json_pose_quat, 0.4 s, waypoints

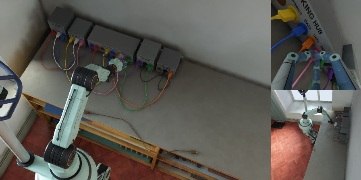R 717 -1 875, 85 -4 -53, 22 -88 42, 6, tips 0 -14 145, 2 1 139, -13 10 145. Base. Camera -199 -447 2512, 40 15 -90, 36 -93 0
{"arm": {"position": [0.717, -0.001, 0.875], "rotation": [0.134, 0.851, 0.203, 0.466], "gripper": 0.006, "thumb": [0.000, -0.014, 0.145], "index": [0.002, 0.001, 0.139], "middle": [-0.013, 0.010, 0.145]}, "base": [0.000, 0.000, 0.000]}

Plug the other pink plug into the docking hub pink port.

{"arm": {"position": [0.716, -0.001, 0.874], "rotation": [0.133, 0.851, 0.204, 0.465], "gripper": 0.018, "thumb": [0.000, 0.011, 0.129], "index": [-0.016, -0.010, 0.122], "middle": [0.019, -0.011, 0.118]}}
